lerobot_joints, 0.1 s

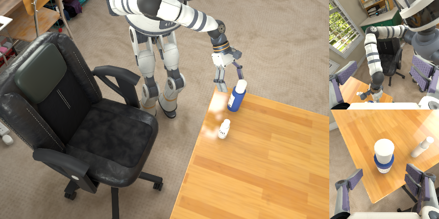R joints 146 -3 58 91 -96 -50 -95, 518 84 839, 58 16 -80, 26 -97 0, 100. L joints 154 57 98 92 -16 -83 118, 307 118 1187, -15 -88 -46, -87 33 -35, 120. Torso joints 368. Camera 1081 -514 1687, -52 27 -81, 42 91 4
{"right_j1.pos": 146.5, "right_j2.pos": -2.7, "right_j3.pos": 58.3, "right_j4.pos": 91.2, "right_j5.pos": -95.8, "right_j6.pos": -49.7, "right_j7.pos": -95.4, "right_grip.pos": 83, "left_j1.pos": 153.9, "left_j2.pos": 56.7, "left_j3.pos": 97.7, "left_j4.pos": 91.5, "left_j5.pos": -15.9, "left_j6.pos": -82.7, "left_j7.pos": 117.6, "left_grip.pos": 100, "t1.pos": 367.9}

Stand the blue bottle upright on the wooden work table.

{"right_j1.pos": 153.3, "right_j2.pos": 0.7, "right_j3.pos": 61.7, "right_j4.pos": 100.9, "right_j5.pos": -93.1, "right_j6.pos": -53.0, "right_j7.pos": -92.0, "right_grip.pos": 83, "left_j1.pos": 154.0, "left_j2.pos": 56.6, "left_j3.pos": 97.7, "left_j4.pos": 91.4, "left_j5.pos": -15.9, "left_j6.pos": -82.8, "left_j7.pos": 117.6, "left_grip.pos": 100, "t1.pos": 367.5}
